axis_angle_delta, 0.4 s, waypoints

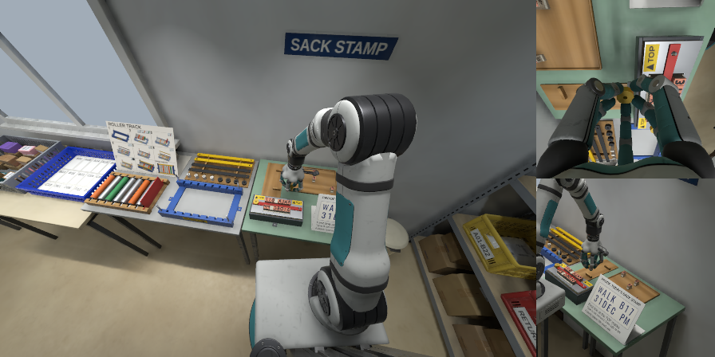R 535 54 139, 0 1 -100, -40 92 0, 21, tips 0 -19 147, 23 -8 146, 10 15 148, -11 15 149, -24 -8 147. Base. Camera 18 184 851, 62 -2 -78, -3 -100 0

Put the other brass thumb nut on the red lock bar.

position: -6.3 -2.2 -1.1; rotation: -0.01 0.01 1.00 43.1; gripper: 0.6; thumb: 0.0 1.4 -0.8; index: 0.0 0.0 0.0; middle: -0.8 -0.9 -0.6; ring: 0.9 -1.2 -0.7; little: 0.0 0.0 0.0
base: 0.0 0.0 0.0
